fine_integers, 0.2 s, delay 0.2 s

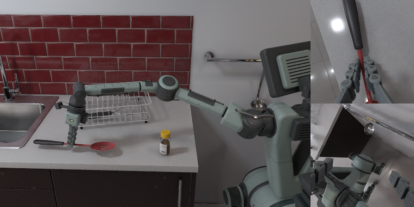R 346 -269 358, 14 52 -84, 17 -85 -50, 116. L 221 911 44, 8 24 -97, 96 -29 0, 8. Camera -880 730 765, 88 -13 -45, -15 -99 0
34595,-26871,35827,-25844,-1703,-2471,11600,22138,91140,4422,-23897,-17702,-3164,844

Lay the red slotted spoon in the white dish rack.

34619,-26923,35795,-25833,-1699,-2470,11600,28603,85883,10890,-23608,-18515,-2600,49
